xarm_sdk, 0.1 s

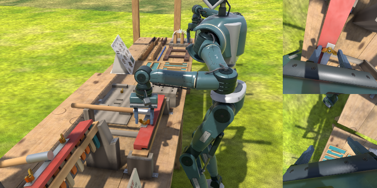R 266 -381 266, -1 0 -100, 64 77 -1, 110. L 195 580 141, 1 1 -100, 93 37 1, 52. Base. Camera -235 1397 703, 43 -80 -43, -89 -46 -3
right.set_servo_cartesian([266.5, -381.1, 266.2, -179.7, -0.2, 140.3])
right.set_gripper_position(850)
left.set_servo_cartesian([195.0, 579.7, 141.5, 179.3, -0.2, 111.8])
left.set_gripper_position(400)
base.move(0.0, 0.0, 0.0)

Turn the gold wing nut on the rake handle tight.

right.set_servo_cartesian([266.5, -381.1, 265.9, -179.6, -0.2, 140.3])
left.set_servo_cartesian([194.4, 579.6, 141.4, 179.6, 0.2, 142.6])
base.move(0.1, 0.0, 0.0)
